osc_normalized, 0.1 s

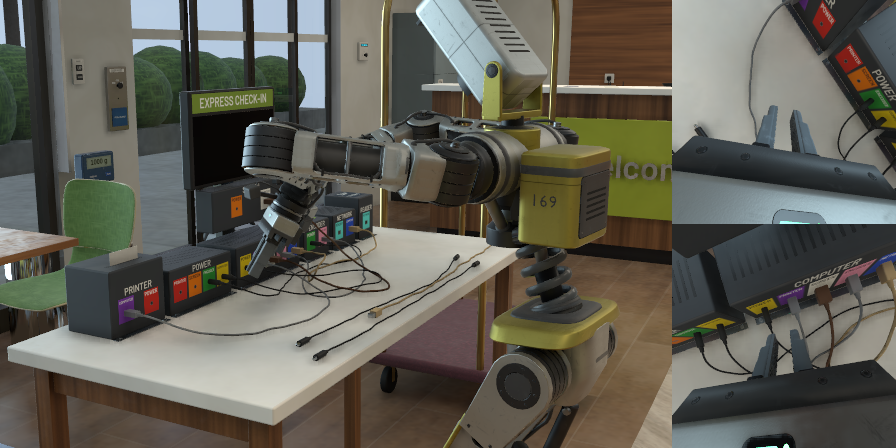R 580 53 92, 50 1 -86, 2 -100 0, 19. L 442 274 111, 32 39 -87, 78 -63 0, 19. Base. Camera -657 1470 523, 59 -78 -20, -80 -60 0

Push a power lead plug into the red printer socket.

[-0.055, -0.128, 0.001, 0.004, -0.006, -0.095, 0.66, -0.044, 0.000, -0.005, 0.000, -0.002, 0.060, 0.65, 0.000, 0.000, 0.000]
